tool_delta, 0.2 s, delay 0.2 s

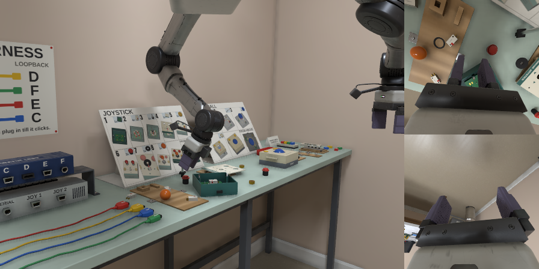R 538 115 939, 0 100 0, -5 0 100, 94. L -47 269 1101, -42 88 22, 46 0 89, 31. Base. Camera 362, 0 15 99, 100 -1 0

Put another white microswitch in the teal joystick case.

R500500500 L523451547469500558500 B500500500
